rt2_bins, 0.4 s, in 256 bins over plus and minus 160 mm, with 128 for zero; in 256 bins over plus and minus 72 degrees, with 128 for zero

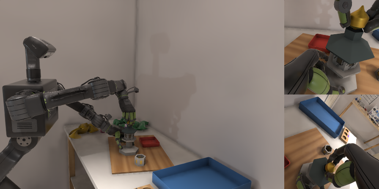R 502 42 183, -2 2 -100, 38 -92 -3, 18, tips 16 31 124, 23 65 125, 6 63 125, -10 40 63, -21 39 56. L 491 58 39, 38 -56 -74, -84 -54 -2, 47, tips 22 -5 124, 17 -91 125, 6 -44 65, -10 -42 58, -21 -41 53. Base. Camera 394 -1138 569, 15 97 -18, 99 -14 3

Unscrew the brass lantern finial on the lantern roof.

0 128 127 128 129 126 212 249 129 135 125 128 124 126 128 125 126 128 128 126 128 128 127 128 128 128 128 128 128 169 128 130 128 128 126 128 128 129 131 128 129 132 128 129 129 128 128 128
